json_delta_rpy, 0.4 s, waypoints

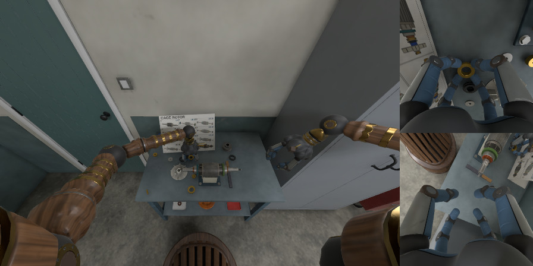R 495 -400 286, 0 43 -90, 96 -24 -11, 58, tips 0 -39 179, 38 0 179, 0 39 179, -39 0 179. L 697 66 17, 0 0 -100, -71 -70 0, 38, tips 0 28 178, 29 0 178, -1 -29 177, -28 1 177. Base. Head 0 46. Camera 117 -3 895, 69 0 -72, 0 -100 0

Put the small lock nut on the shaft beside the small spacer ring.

{"right": {"position": {"x": -0.1, "y": 0.0, "z": 0.2}, "grip": 0.29, "index": {"index_x": 0.1, "index_y": 0.0, "index_z": 0.0}, "middle": {"middle_x": 0.0, "middle_y": 0.1, "middle_z": 0.0}, "ring": {"ring_x": -0.1, "ring_y": 0.0, "ring_z": 0.0}}, "left": {"position": {"x": 0.0, "y": 0.4, "z": 8.9}, "rotation": {"roll": 0.2, "pitch": 0.0, "yaw": 0.0}, "grip": 0.11, "thumb": {"thumb_x": 0.0, "thumb_y": -12.4, "thumb_z": -6.3}, "index": {"index_x": -19.1, "index_y": 0.0, "index_z": -10.3}, "middle": {"middle_x": 1.3, "middle_y": 19.3, "middle_z": -10.4}, "ring": {"ring_x": 16.8, "ring_y": -0.5, "ring_z": -9.0}}, "base": {"forward": 0.0, "left": 0.1, "turn_left": 0.0}, "head": {"pan": -0.1, "tilt": 0.2}}
